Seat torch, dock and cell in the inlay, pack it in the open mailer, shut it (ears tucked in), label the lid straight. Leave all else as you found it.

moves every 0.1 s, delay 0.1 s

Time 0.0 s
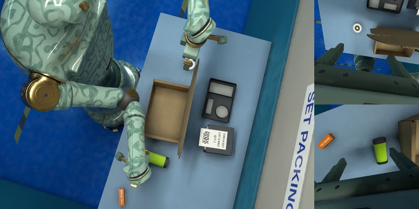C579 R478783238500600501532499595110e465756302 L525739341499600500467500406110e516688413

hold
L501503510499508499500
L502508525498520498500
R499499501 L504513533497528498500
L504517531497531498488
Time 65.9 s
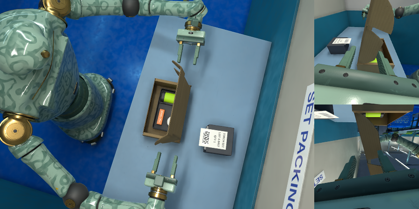C579 R504763251524517595405523520054e420759213 L523764341482517403405522522053e464770409

hold
hold
hold
R498500510500500498500 L496500494500499498500
R498501521500501497500 L494501486500499497500
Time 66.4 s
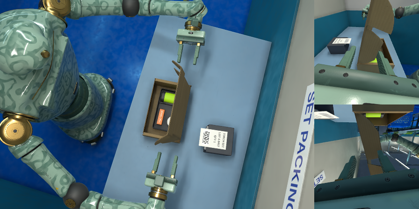C579 R504764253525517595405524520054e419760213 L522764340483517403405523521053e463771409

R500501524 L493501481
R502499522500500499500 L494500480500500499500
R503499522 L494500479
R503499521 L494500480
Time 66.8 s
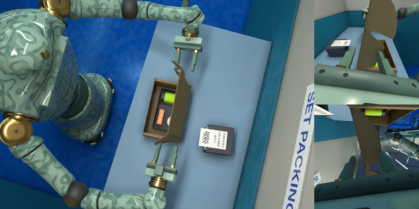C579 R505764263525517595406526521054e419763214 L520764331483517403405525521053e463774406

R503500521 L494500479
R504500521500500500497 L495499479500500500497
R504500520500500500496 L496499480
R504499519500500500497 L496499481500500500497
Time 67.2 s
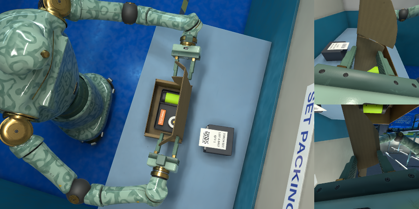C579 R507764269527517595406526522051e420764216 L519764324484518403405525520050e463775403

R503499523 L494499478
R502499526500497499497 L493499475500502499497
R502499529 L492499474
R501499530499494500497 L491499473500505499497
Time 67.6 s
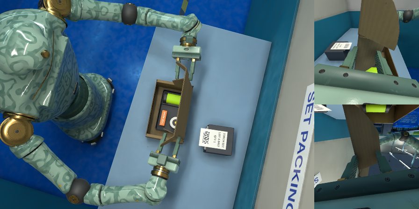C579 R509763269532515594407526527046e420766216 L520764323488517402404525516044e462776402

R500500531 L490500473
R499499500500500500497 L499499500500500500500
hold
R499500501499498500497
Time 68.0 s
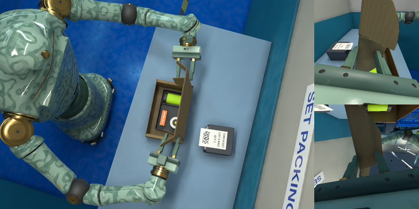C579 R509763268534515593408526530040e419766216 L520764324491516402404525513041e462777403

hold
R499500502499498500497
hold
R499500502500499500497
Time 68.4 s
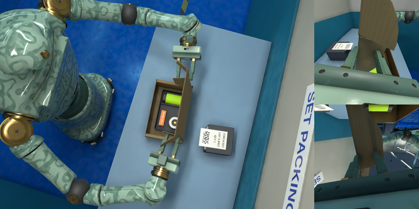C579 R509763269533515593408526528035e419765216 L520764324489517402404525515041e462776402

hold
R499500502500499500497
R499500502499499500494 L498500500500500500496
hold
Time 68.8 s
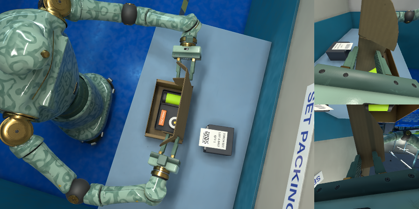C579 R509763269532515593408526528026e420765216 L520764324489517402404525515039e462776403

L497500500
hold
L498500499
R499500503500500500500 L498500498
R497501504500500498500 L497501497500501498500
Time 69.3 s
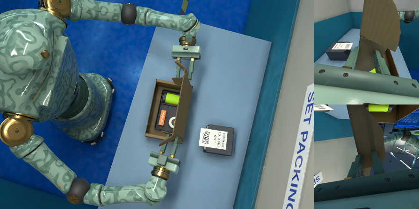C579 R509763269532515593408526527026e420765216 L520764324489516402404525514037e462777403

R494503505499499495500 L493503498500501495500
R491504506498499492500 L489505498499501491500
R488507507497499488500 L486507499498501487500
R486508507496499486500 L485509499497501485500
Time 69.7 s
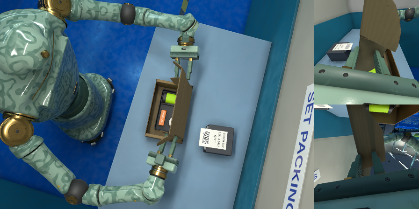C579 R507764269534514593410535528026e415769215 L517765324491516402407534514037e459781404

R485510507496499485500 L485510499497501485500
R486511507496499484500 L485512499498501485500
R487511507496499485500 L486513499498501485500
R489510507497499487500 L488511498498500487500
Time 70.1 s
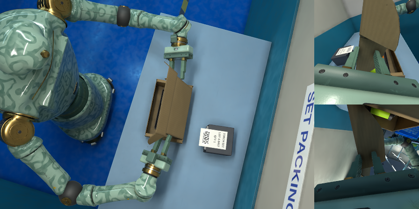C579 R501768270537510592421556526026e408774213 L512769326494512401417555512038e452788405

R494506506498499493500 L493507497500500493500
L496504497501501497500
hold
hold
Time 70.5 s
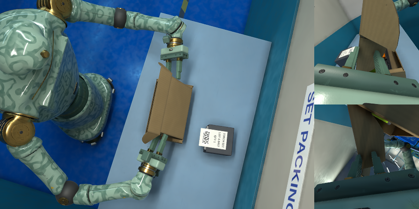C579 R499770271538508592426563525026e407776213 L510771326496511401423562510038e450791405

R494507505498499493500 L493508497500501493500
R489513506496499485500 L488515498498501485500
R487517506495499481500 L487519499498501481500
R489517506495498482500 L488519499499501481500
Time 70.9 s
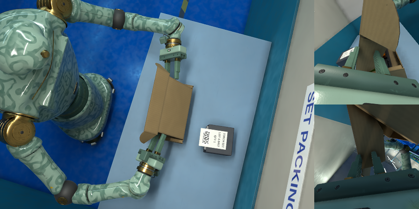C579 R496774271539506592436573523026e402780214 L507774327497508400432573508038e444795404

R491515506496498485500 L491517499503504484500
R493512506497499488500 L493513498508508486500
R496508505498499491500 L495508497516513488500
R497505505498499495500 L497505496523516490500
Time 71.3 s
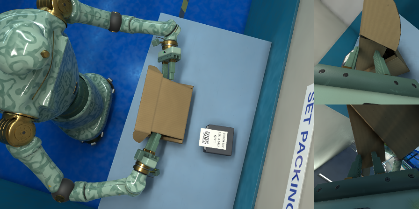C579 R493779272540502592453586519026e399784216 L504780327492515401451586517038e446794405

R498503505498499497500 L498502495526516492500
R498503506 L498501493526516493500
R500502503499500499500 L499499494525515494500
R499501500499500499500 L500498496521513495500
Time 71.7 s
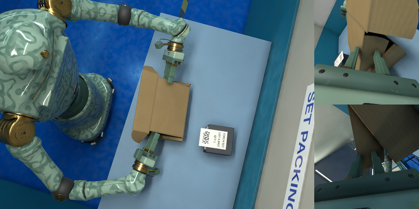C579 R492780273539501592456588518026e399785216 L504781326476545414467579551038e458782405

L500498497513507496500
hold
L499500501501500500497
L499500501500500500496
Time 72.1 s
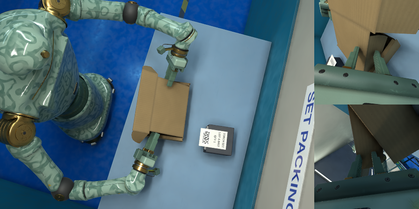C579 R492781273539501592457588517026e398785216 L504780325470563428478569569038e465771402

L500500500
L500500500499500500503
hold
hold
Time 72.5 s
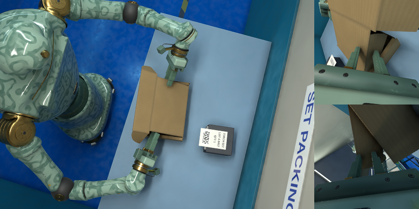C579 R492781273539501592457588517026e398785216 L504780325469563428478569569034e465771402

L499500499
hold
R499502500500500497500 L497502500505500500500
R498506500499500494500 L494506502514501499500
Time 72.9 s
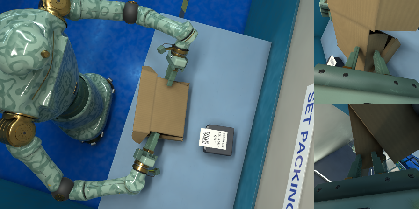C579 R492781273539501592458589517026e398785216 L504780325469564430478567571037e465771402

R497505496499500493500 L493510503519503494500
R496500487499500495500 L494512504519506486500
R495496482495499497500 L496513504516507481509
R494493481487497497500 L498512505511506480500
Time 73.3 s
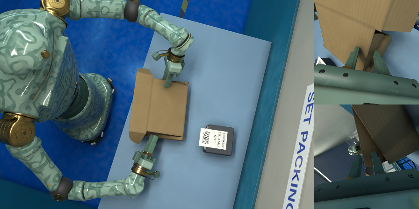C579 R491782268539501592465593513026e397784215 L501785326478584451494549587046e468767401

R492491484480496495519 L499510507507505481510
R490491489476495494500 L500510508504504483500e491516506
R486494496473494493529 L500510506501503484511
R482497503471493493500 L501511505497503485500
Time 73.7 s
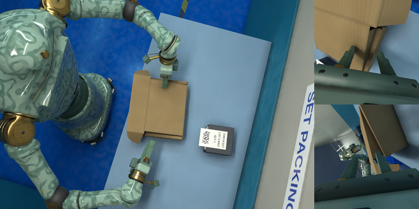C579 R486779263533529590473594479061e397773206 L501789329499590457511543590067e464773404

R478499507469493492517 L502510505495503487510
R476501510468493492500 L502510505494502489500
R476505511468493492500 L501508504495502491500
R476509511469493492500 L501505503497501493500
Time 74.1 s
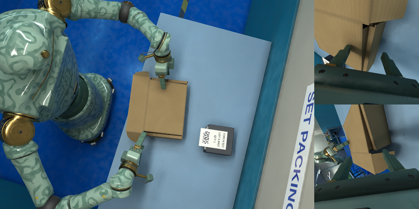C579 R477780267531564571487576437078e395761200 L502793331512586450522547585078e457782408

R476512511469493492500 L501503502
R476515512469493492500
R482512510476495494500 L499501500500500500500
R491505505488497497500
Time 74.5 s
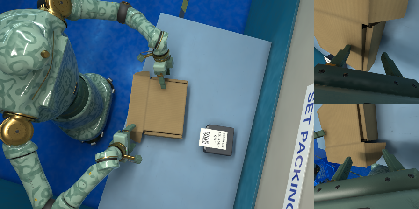C579 R468786272534584542501544410078e398756199 L502794331515585449523548585078e455783408

hold
hold
hold
R499511501500499500500
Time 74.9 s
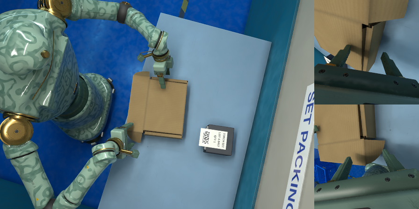C579 R467786272534585540502542409078e399755200 L502794331515584449523548585077e455783408

R498520502500498500500 L496499501500499500500
R498517502 L480494507
R499507501 L462489512501499499500e490500524
R499501500500500500500 L450492515502499497500e484502528
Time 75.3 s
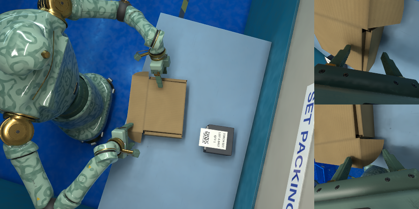C579 R467792273533585541504542409078e398758200 L495792334516585449522547585077e453783414

R500499500501499500500 L446500513502500496500e480505527
R501500503505498499500 L452505507498501496500e475512521
R502501507510497498500 L464506500492503496500
R502503512515494497500 L480504491485506498500
